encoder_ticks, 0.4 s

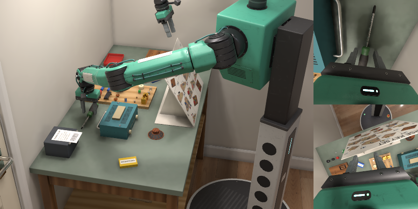R joints 98 25 -95 96 113 -99 57, 515 -77 349, -33 -9 -94, -26 97 0, 50. L joints 70 34 -96 57 84 -67 -43, 712 336 30, 0 1 -100, 93 38 0, 48. Torso joints 768. Base. Camera -584 1589 1245, 48 -68 -55, -81 -58 0
3164,2335,969,3146,3338,923,2697,50,2843,2440,961,2702,3004,1289,1564,48,768,0,0,2048

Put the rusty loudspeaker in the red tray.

3166,2335,970,3146,3340,921,2698,50,2933,2505,955,2833,3021,1212,1618,48,766,0,0,2048
